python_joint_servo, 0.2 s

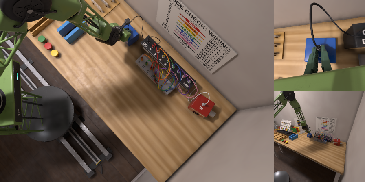R joints -19 46 119 140 24 -164, 820 322 84, 43 42 -80, 70 -71 1, 11. Torso joints 740. Camera 826 -223 1188, -1 17 -99, 99 -14 -3
arm.servo_j([-0.325, 0.797, 2.076, 2.439, 0.412, -2.859])
arm.gripper.move(0.011)
torso.move(0.740)

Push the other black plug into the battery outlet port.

arm.servo_j([-0.325, 0.796, 2.076, 2.438, 0.412, -2.859])
arm.gripper.move(0.024)
